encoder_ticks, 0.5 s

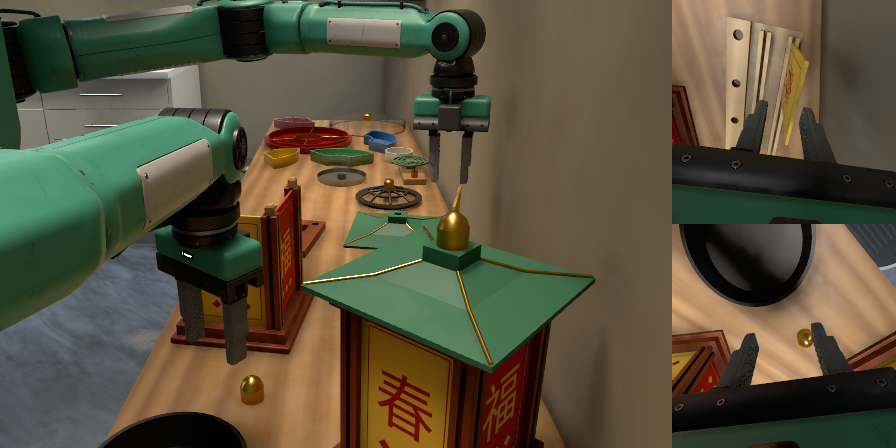R joints 89 41 -95 123 -94 85 -148, 460 -135 129, 0 1 -100, -77 64 1, 56. L joints 97 26 -97 59 97 -88 -74, 769 221 204, 2 -1 -100, 96 -28 2, 34. Torso joints 594. Base. Camera 582 -688 472, 1 93 -36, 100 -1 0
3066,2518,965,3450,984,3017,363,56,3151,2340,940,2714,3156,1046,1207,34,594,0,0,2048

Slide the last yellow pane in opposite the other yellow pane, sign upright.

3065,2518,965,3450,984,3016,362,56,3143,2341,940,2719,3149,1057,1204,34,595,0,0,2048
